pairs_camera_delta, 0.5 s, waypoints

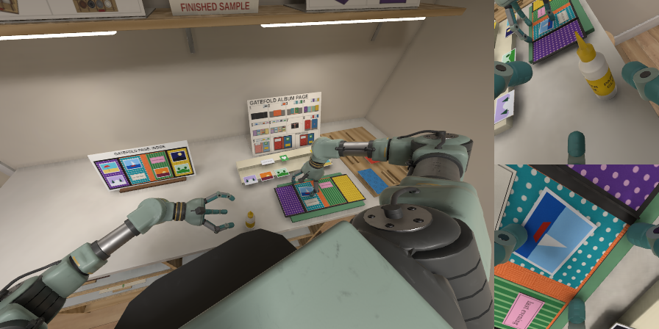R 283 96 789, 0 66 75, -22 -73 65, 94, tips 0 -55 146, 48 27 146, -48 28 146. L -69 172 600, 91 12 40, 21 69 -69, 86, tips 0 51 146, 44 -25 147, -45 -26 147. Base. Head -29 49. Camera 685, 0 -66 -75

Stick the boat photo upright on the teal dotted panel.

R: position x=+1 y=-9 z=-12 rotation rx=+0.1 ry=+0.0 rz=+0.0 grip=-7 thumb thumb_x=+0 thumb_y=+7 thumb_z=+0 index index_x=-7 index_y=-3 index_z=+0 middle middle_x=+7 middle_y=-4 middle_z=+0 | L: position x=+0 y=+0 z=+0 grip=+1 thumb thumb_x=+0 thumb_y=+0 thumb_z=+0 index index_x=+0 index_y=+0 index_z=+0 middle middle_x=+0 middle_y=+0 middle_z=+0 | base forward=+0 left=+0 turn_left=+0.0
